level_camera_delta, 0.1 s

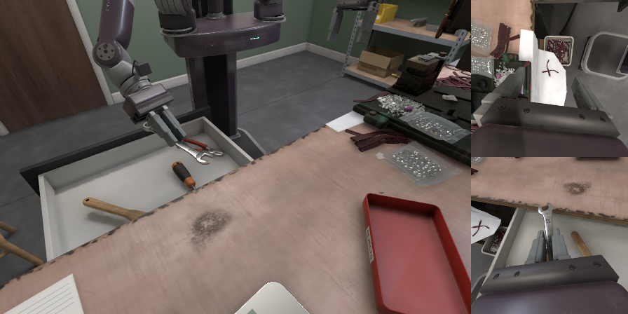R -142 328 449, 60 64 -48, -57 -7 -82, 17. L 314 206 751, -18 94 -30, -46 19 87, 94. Camera 542, -1 65 76, 100 2 0

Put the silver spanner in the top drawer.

R448513501500494494498 L500500500
